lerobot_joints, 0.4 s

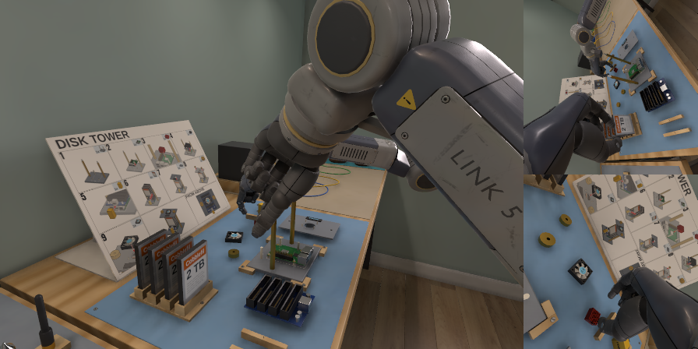R joints 11 46 -42 63 14 -60 -2, 669 -113 51, 15 -24 -96, 90 43 3, 21, tips 15 22 125, 15 72 125, 6 43 74, -10 40 66, -21 39 60. L joints 63 47 -52 112 66 -89 -58, 480 245 209, 44 15 -88, -32 95 0, 8, tips 16 -30 124, 15 -63 126, 7 -43 74, -10 -40 66, -22 -39 60. Torso joints 586. Base. Camera 339 552 362, 41 -87 -27, -90 -43 2
{"right_j1.pos": 11.3, "right_j2.pos": 46.2, "right_j3.pos": -42.1, "right_j4.pos": 62.7, "right_j5.pos": 14.1, "right_j6.pos": -59.8, "right_j7.pos": -1.9, "right_grip.pos": 22, "right_thumb_x.pos": 14.7, "right_thumb_y.pos": 21.9, "right_thumb_z.pos": 124.5, "right_index_x.pos": 15.3, "right_index_y.pos": 71.7, "right_index_z.pos": 125.4, "right_middle_x.pos": 6.5, "right_middle_y.pos": 43.5, "right_middle_z.pos": 74.5, "right_ring_x.pos": -9.6, "right_ring_y.pos": 40.3, "right_ring_z.pos": 66.2, "right_little_x.pos": -21.0, "right_little_y.pos": 38.8, "right_little_z.pos": 59.9, "left_j1.pos": 63.2, "left_j2.pos": 46.9, "left_j3.pos": -52.2, "left_j4.pos": 111.5, "left_j5.pos": 66.2, "left_j6.pos": -88.9, "left_j7.pos": -57.9, "left_grip.pos": 9, "left_thumb_x.pos": 15.6, "left_thumb_y.pos": -30.0, "left_thumb_z.pos": 124.2, "left_index_x.pos": 15.1, "left_index_y.pos": -63.3, "left_index_z.pos": 125.6, "left_middle_x.pos": 6.6, "left_middle_y.pos": -43.5, "left_middle_z.pos": 74.0, "left_ring_x.pos": -10.1, "left_ring_y.pos": -40.0, "left_ring_z.pos": 66.2, "left_little_x.pos": -21.5, "left_little_y.pos": -38.7, "left_little_z.pos": 59.9, "t1.pos": 586.2, "forward.pos": 0.0, "left.pos": 0.0, "turn_left.pos": 0.0}

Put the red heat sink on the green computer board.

{"right_j1.pos": 12.9, "right_j2.pos": 43.2, "right_j3.pos": -42.6, "right_j4.pos": 67.2, "right_j5.pos": 12.5, "right_j6.pos": -61.6, "right_j7.pos": -1.4, "right_grip.pos": 22, "right_thumb_x.pos": 14.8, "right_thumb_y.pos": 22.2, "right_thumb_z.pos": 124.6, "right_index_x.pos": 15.1, "right_index_y.pos": 71.9, "right_index_z.pos": 125.4, "right_middle_x.pos": 6.4, "right_middle_y.pos": 43.7, "right_middle_z.pos": 74.9, "right_ring_x.pos": -9.7, "right_ring_y.pos": 40.4, "right_ring_z.pos": 66.6, "right_little_x.pos": -20.8, "right_little_y.pos": 38.8, "right_little_z.pos": 60.0, "left_j1.pos": 63.1, "left_j2.pos": 46.9, "left_j3.pos": -52.2, "left_j4.pos": 111.5, "left_j5.pos": 66.2, "left_j6.pos": -88.9, "left_j7.pos": -57.9, "left_grip.pos": 9, "left_thumb_x.pos": 15.5, "left_thumb_y.pos": -30.4, "left_thumb_z.pos": 124.2, "left_index_x.pos": 15.0, "left_index_y.pos": -63.8, "left_index_z.pos": 125.6, "left_middle_x.pos": 6.5, "left_middle_y.pos": -43.7, "left_middle_z.pos": 74.7, "left_ring_x.pos": -10.2, "left_ring_y.pos": -40.0, "left_ring_z.pos": 66.3, "left_little_x.pos": -21.3, "left_little_y.pos": -38.7, "left_little_z.pos": 60.0, "t1.pos": 586.2, "forward.pos": 0.0, "left.pos": 0.0, "turn_left.pos": 0.0}
